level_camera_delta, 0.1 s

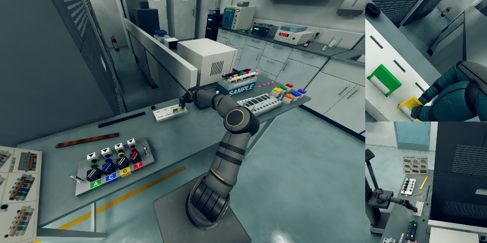R -2 534 657, -4 100 8, -43 -9 90, 0, tips 13 33 105, 14 46 105, 5 37 62. Base. Camera 584, 0 72 70, 100 0 0

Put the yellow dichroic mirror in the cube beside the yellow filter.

R500494500500500500501t500508498i501493498m500500497 B500500500
